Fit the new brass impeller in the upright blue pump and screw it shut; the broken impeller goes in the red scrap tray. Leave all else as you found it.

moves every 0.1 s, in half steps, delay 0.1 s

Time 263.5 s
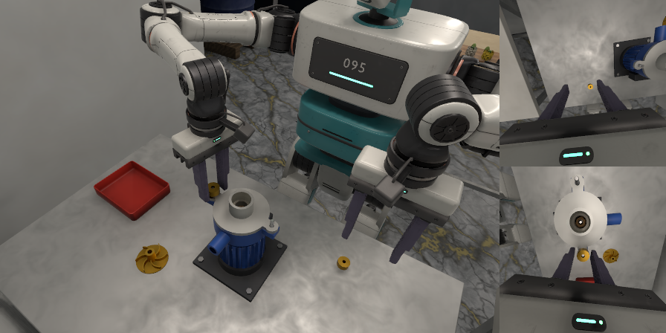C544 R484630363500600500421500438039e452567431 L554615322500600500417500555070e628559315

R500500500500610500500
R500500500500610500500e502488501
R500500500500610500500
R500500500500610500500
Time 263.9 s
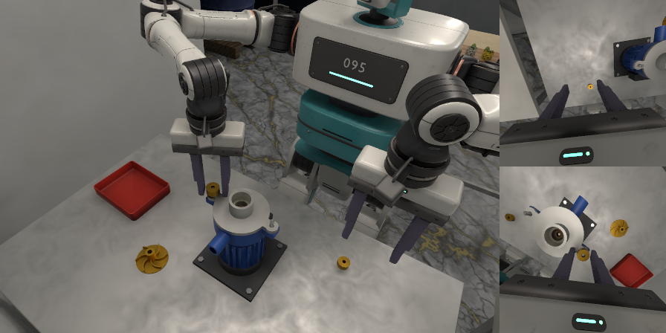C544 R484629363500600500402500517039e452565431 L554615322500600500417500555070e628559315

R500500500500608500500
R500500500500608500500e503484502
R500500500500610500500
R502498501500610500500
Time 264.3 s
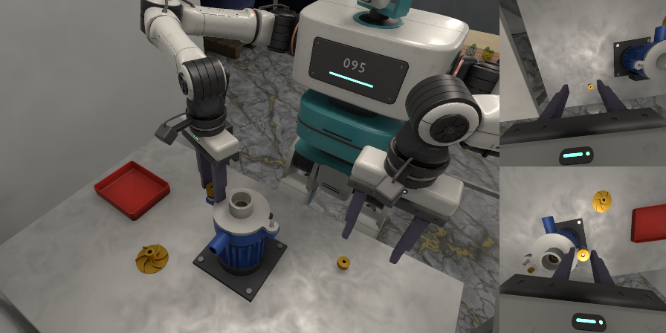C544 R484630363500600500447500585039e453562432 L554615322500600500417500555070e628559315

R500500500500608500500
R500500500502608501500
R500500500502610501500
R500500500500604500461
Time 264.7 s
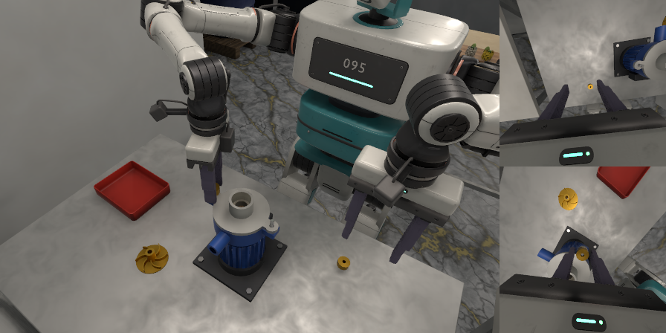C544 R484630363500600500527500596039e453560432 L554615322500600500417500555070e628559315

R500500500500568500500
R500500500500532500500
hold
hold
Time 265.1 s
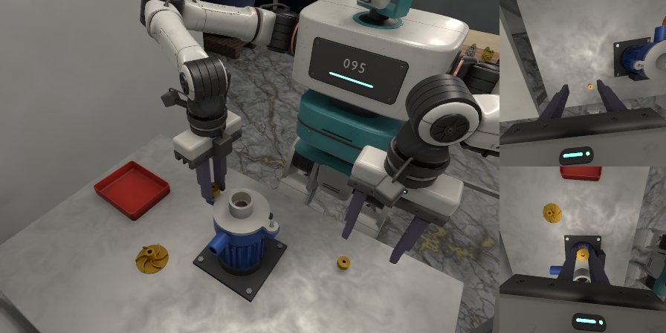C544 R484630363499600500566500575027e454559432 L554615322500600500417500555070e628559315

hold
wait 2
R501500503501452498500e499500502
R501500503501406498500
R501500503500392500500
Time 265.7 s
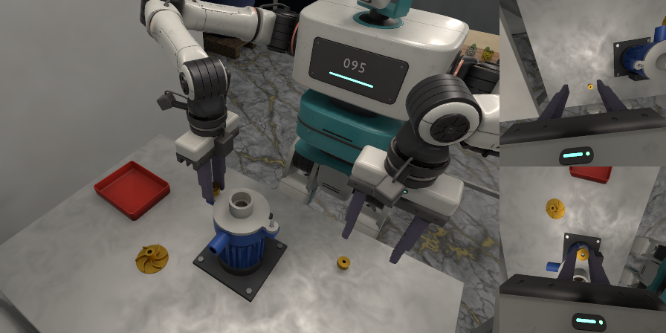C544 R484630363500600500545500589027e454559432 L554615322500600500417500555070e628559315

R501500503500392500500
R501500503500390500500
R499500502500390500500
R500500500500390500500e498508499
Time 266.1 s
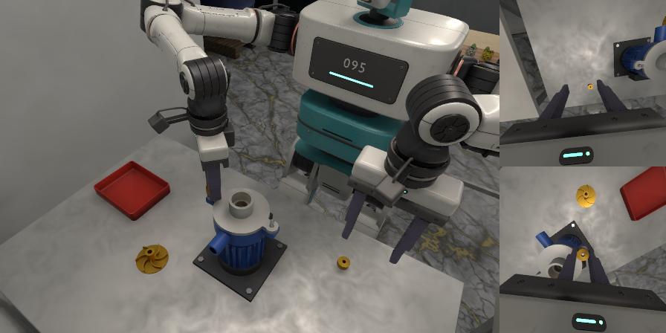C544 R484630363500600500464500593027e453562432 L554615322500600500417500555070e628559315

R500500500500390500500
R500500500500390500500
R500500500500392500500
R501500498500392500500
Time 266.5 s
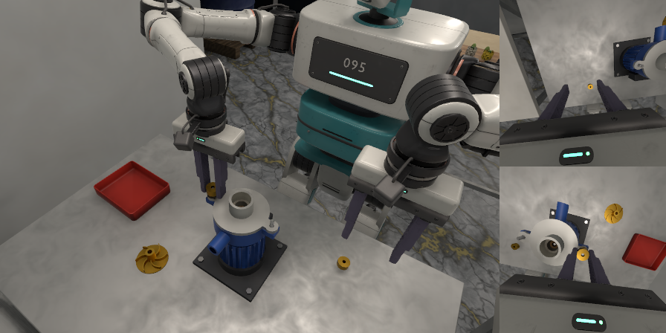C544 R483629363500600500407500536027e452564432 L554615322500600500417500555070e628559315

R501500498500390500500e500502500
R503500499500390500500
R503500499500390500500
R503500499500390500500
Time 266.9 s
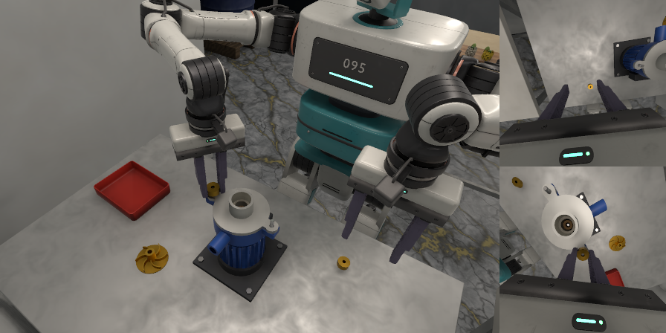C544 R483629363500600500411500455027e452565432 L554615322500600500417500555070e628559315

R503500499500390500500
R503500499500390500500
R504500500500390500500
R504500500500390500500e499500502
